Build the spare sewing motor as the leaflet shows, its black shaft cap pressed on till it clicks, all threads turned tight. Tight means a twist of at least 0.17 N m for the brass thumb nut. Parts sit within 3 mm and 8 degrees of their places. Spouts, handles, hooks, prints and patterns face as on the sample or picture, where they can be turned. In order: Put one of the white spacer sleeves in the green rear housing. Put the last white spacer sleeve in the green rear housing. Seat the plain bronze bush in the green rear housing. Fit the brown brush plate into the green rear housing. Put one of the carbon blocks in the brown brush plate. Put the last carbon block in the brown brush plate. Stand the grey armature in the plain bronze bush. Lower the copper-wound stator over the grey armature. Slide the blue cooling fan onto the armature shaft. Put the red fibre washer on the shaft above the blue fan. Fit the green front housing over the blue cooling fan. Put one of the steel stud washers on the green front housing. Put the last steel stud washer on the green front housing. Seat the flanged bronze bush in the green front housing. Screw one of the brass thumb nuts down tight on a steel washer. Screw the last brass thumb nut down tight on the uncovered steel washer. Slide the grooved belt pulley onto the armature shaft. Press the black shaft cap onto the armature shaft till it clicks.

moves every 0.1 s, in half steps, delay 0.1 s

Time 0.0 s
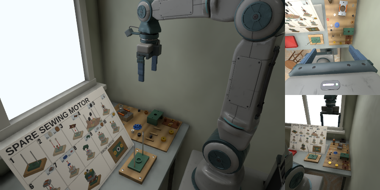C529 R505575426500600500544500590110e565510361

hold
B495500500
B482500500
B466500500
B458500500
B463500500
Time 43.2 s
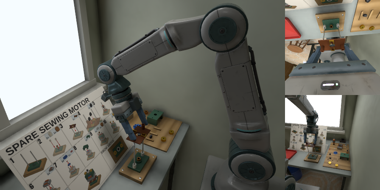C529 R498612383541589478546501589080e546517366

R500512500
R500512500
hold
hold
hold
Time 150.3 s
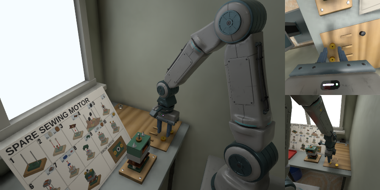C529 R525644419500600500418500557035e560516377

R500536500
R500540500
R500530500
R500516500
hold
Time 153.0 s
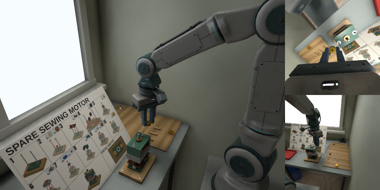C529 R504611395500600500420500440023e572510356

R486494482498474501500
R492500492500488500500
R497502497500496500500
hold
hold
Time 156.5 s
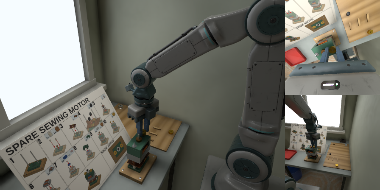C529 R501619392499600500585500552023e568511359

R500504500499618498500
R500504500500618500500
R500504500500618500500
R500504500500620500500
R500504500500620500500
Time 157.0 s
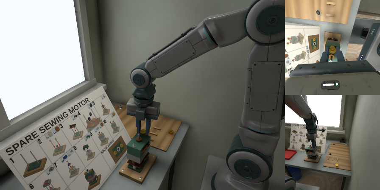C529 R501619391500600500588500453023e567511359

R500504500500618500500
R500504500500618500500
R500504500500618500500
R500504500500618500500
R500504500500612500500
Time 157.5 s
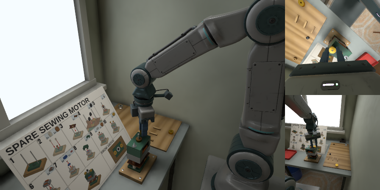C529 R501619391500600500505500400023e567511358

R500504500500574500500
hold
hold
hold
R500502500500502500510
R500502500500494500508
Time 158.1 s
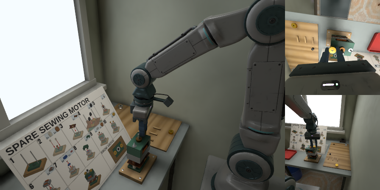C529 R501619391500600500473500404023e567511358

R500500500500456500500
R500498500500416500500
R500498500500394500500
R500500500500390500500
R500500500500390500500
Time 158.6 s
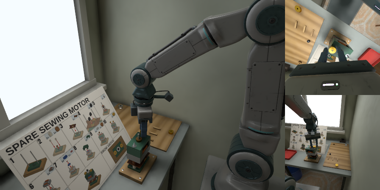C529 R501619391500600500531500405031e567511358

R500500500500390500500
R500500500500390500500
R500500500500388500500
R500500500500388500500
R500500500500390500500
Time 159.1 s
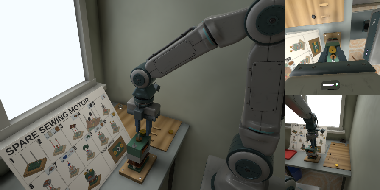C529 R501619391500600500596500473031e567511358

R500500500500390500500
R501500502500388500500
R501500502499388498500
R500500500499390498500
R500500500500390500500
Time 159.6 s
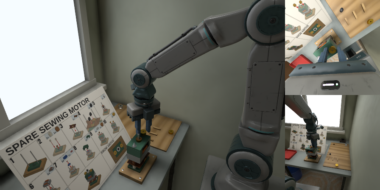C529 R501619392500600500576500565031e567511359

R500500500500390500500
R502500499500388500500
R500502500500388500500
R500500500500390500500
R500500500500390500500
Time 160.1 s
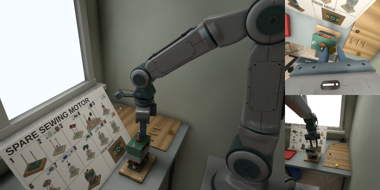C529 R501619391500600500489500599031e567511359

R500500500500390500500
R500500500500388500500
R500500500500388500500
R500500500500390500500
R500500500500390500500
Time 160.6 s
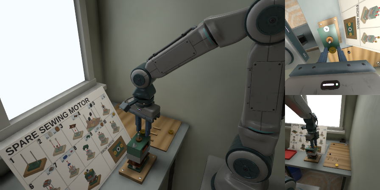C529 R501619391500600500411500546031e567511359

R500500500500390500500
R500500500500388500500
R500500500500396500500
R500500500500432500500
hold
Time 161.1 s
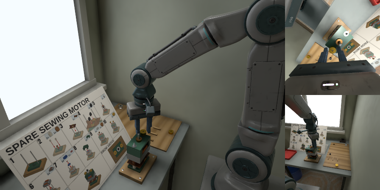C529 R501619391500600500410500456031e567511359

hold
R501500502500500500500
hold
hold
R500500500500500500469
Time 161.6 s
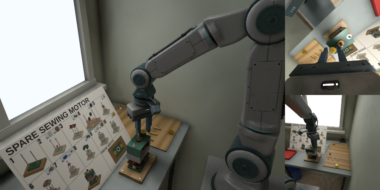C529 R501619392500600500413500451031e567511359

hold
hold
hold
R502500499500508500500
R502500499500546500500
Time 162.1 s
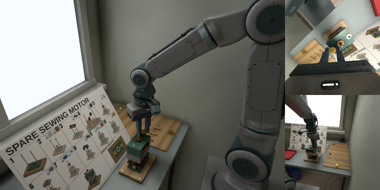C529 R501619392500600500412500452023e567511359

R502500499500586500500
R502500499500610500500
R502500499500614500500
R500500500500614500500
R500500500500614500500
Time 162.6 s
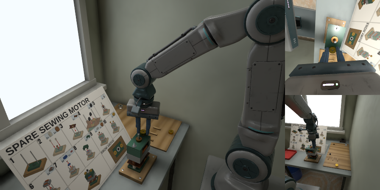C529 R501619392500600500404500529023e567511359

R500500500500616500500
R500498500500616500500
R500498500500614500500
R500498500500614500500
R500498500500614500500
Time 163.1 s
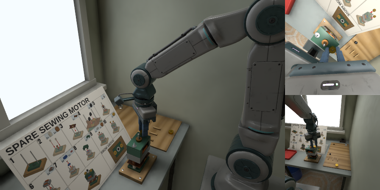C529 R501619391500600500484500599023e567511359

R500498500500614500500
R500498500500614500500
R500498500500614500500
R500498500500616500500
R500498500500616500500
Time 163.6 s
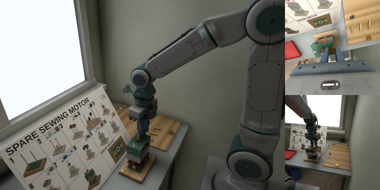C529 R501619391500600500575500566023e567511358

R500498500500614500500
R500498500500614500500
R500498500500614500500
R501498502500614500500
R501498502500614500500
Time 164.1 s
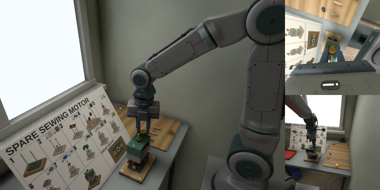C529 R501619391499600500596500472023e567511358

R501498502500616500500
R501498502500616500500
R500498500499614498500
R502498499500614500500
R502498499500608500500
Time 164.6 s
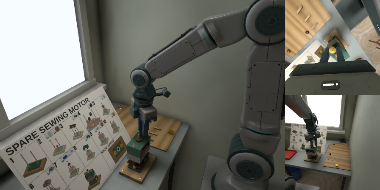C529 R501619391500600500527500404023e567511358

R502498499500570500500
hold
hold
hold
R502498499500500500510
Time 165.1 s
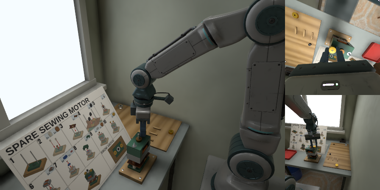C529 R501619391499600500496500400023e567511358

R500498500500500500508
hold
R498500501499500498500
R500500500499476498500
R500500500500436500500
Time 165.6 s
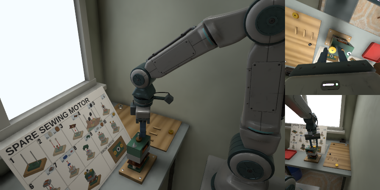C529 R501619391500600500501500400031e567511358

R501500502500402500500
R501500502500390500500
R500500500500390500500
R499500498500390500500
R500500500500388500500
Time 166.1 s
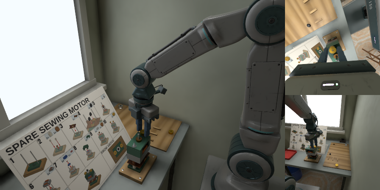C529 R501619391500600500580500440031e567511358

R500500500500388500500
R500500500498390501500
R502500499500390500500
R501500502500390500500
R500500500500388500500
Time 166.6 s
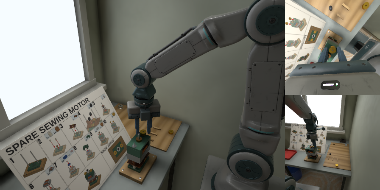C529 R501619392499600500594500534031e567511358

R500500500499388498500
R500500500499390498500
R500500500500390500500
R500500500500390500500
R500500500500388500500
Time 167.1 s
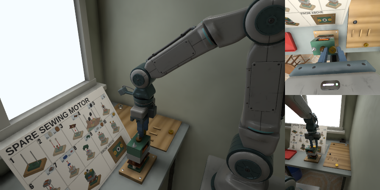C529 R501619391500600500524500597031e567511359

R500500500500388500500
R500500500500390500500
R500498500500390500500
R500500500500390500500
R501500502500388500500
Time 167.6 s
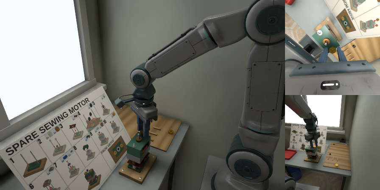C529 R501619391500600500433500574031e567511359

R500500500500388500500
R500498500500390500500
R500500500500390500500
R500500500500390500500
R500500500500388500500
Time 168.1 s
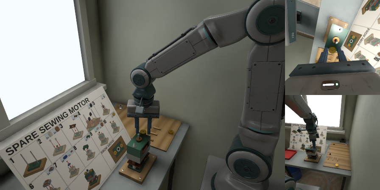C529 R501619392500600500400500495031e567511359

R500500500500388500500
R500500500500412500500
R500500500500454500500
hold
hold
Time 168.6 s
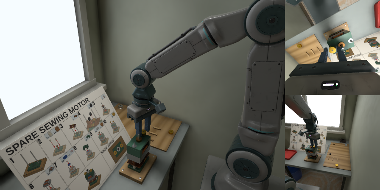C529 R501619391500600500427500432031e567511359

hold
R500500500500502500469
hold
R500500500
hold
R500500500500522500500
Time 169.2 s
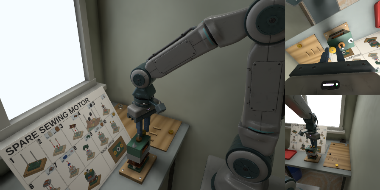C529 R501619392500600500426500432023e567511359

R500500500500564500500
R500500500500598500500
R500500500500610500500
R500500500500610500500
R500500500500610500500
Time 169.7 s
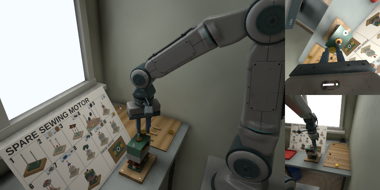C529 R501619392500600500400500494023e567511359

R500500500500612500500
R500500500500612500500
R500500500500610500500
R500500500500610500500
R500500500500612500500
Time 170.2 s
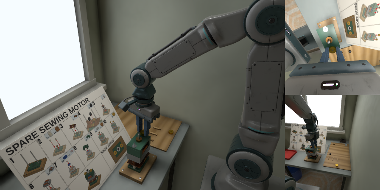C529 R501619392500600500432500573023e567511359

R500500500500612500500
R500500500500610500500
R500500500500610500500
R500500500502612499500
R500500500502612499500
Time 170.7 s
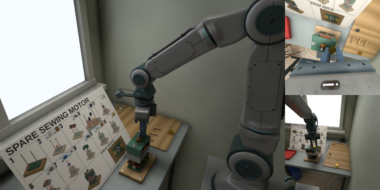C529 R501619391500600500532501595023e567511358

R500500500500610500500
R500500500500610500500
R500500500500612500500
R500500500500612500500
R500500500500610500500
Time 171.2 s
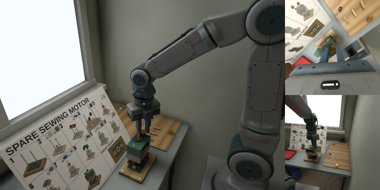C529 R501619391500600500597500526023e567511358

R500500500500610500500
R500500500500612500500
R500498500500612500500
R500498500500612500500
R500498500500610500500
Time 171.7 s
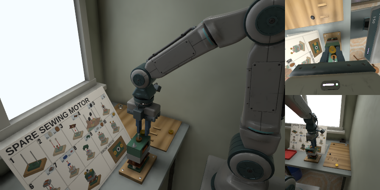C529 R501619391500600500581500442023e567511358

R500498500500610500500
R500498500500610500500
R500498500500588500500
R500498500500546500500
R500498500500514500500
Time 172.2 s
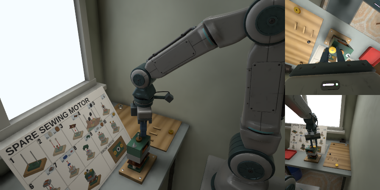C529 R501619391500600500502500400023e567511358

hold
hold
R500498500500500500510
R500498500500500500508
hold
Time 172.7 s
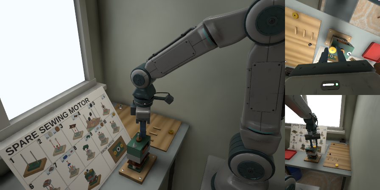C529 R501619391500600500496500400031e567511358

hold
R500500500500476500500
R500500500500434500500
R501500502500402500500
R501500502500392500500
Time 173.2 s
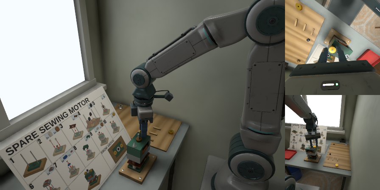C529 R501619391500600500525500403031e567511358

R500500500500390500500
R500500500500388500500
R500500500500388500500
R500500500500390500500
R500500500500390500500
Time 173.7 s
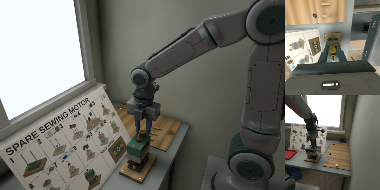C529 R501619392499600500594500467031e567511358

R502500499500390500500
R502500499500388500500
R500500500500388500500
R500500500500390500500
R500500500500390500500
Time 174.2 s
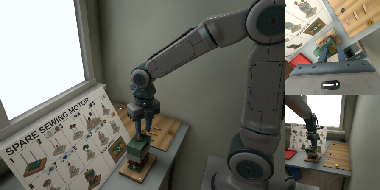C529 R501619392499600500574501567031e567511358

R500500500500390500500
R500500500500388500500
R500500500500388500500
R500500500500390500500
R500500500500390500500
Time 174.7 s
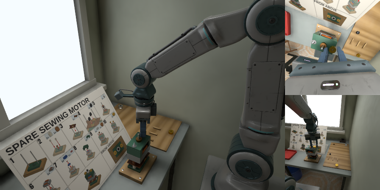C529 R501619391500600499485500599031e567511358

R500500500500388500500
R500500500500388500500
R500500500500390500500
R500500500500390500500
R501500502500390500500
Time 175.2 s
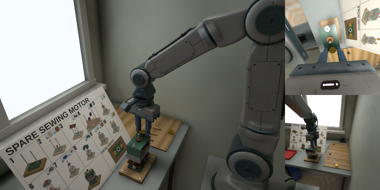C529 R501619391500600499410500543031e567511359

R501500502500388500500
R500500500500388500500
R500500500500390500500
R500500500500390500500
R500500500500412500500
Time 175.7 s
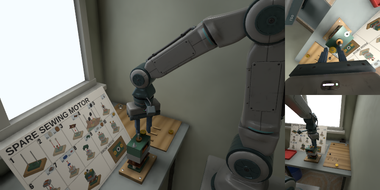C529 R501619392500600500410500457031e567511359

R500500500500454500500
hold
hold
R500500500500500500469
hold
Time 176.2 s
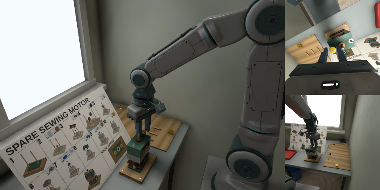C529 R501619392500600500427500432024e567511359

hold
hold
R500500500498508501500
R500500500500544500500
R500500500501584502500
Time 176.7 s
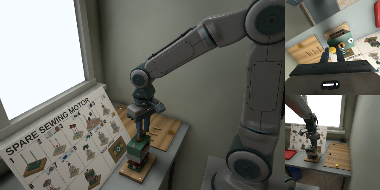C529 R501619391500600500419500441023e567511359

R500500500501606502500
R500500500500610500500
R500500500500610500500
R500500500500610500500
R500498500500612500500
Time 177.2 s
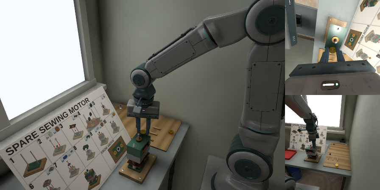C529 R501619391500600500405500532023e567511359

R500498500500612500500
R500498500500612500500
R500498500500610500500
R500498500500610500500
R500498500500610500500
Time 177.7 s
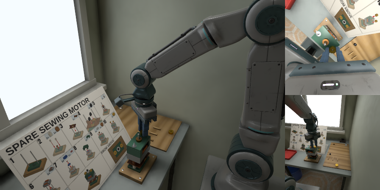C529 R501619391500600500474500597023e567511358

R500498500500612500500
R500498500500612500500
R500498500502610499500
R500498500502610499500
R500498500500612500500
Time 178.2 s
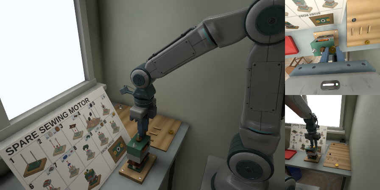C529 R501619391500600500566500575023e567511358

R500498500500612500500
R500498500500610500500
R500498500500610500500
R500498500500610500500
R500498500500612500500
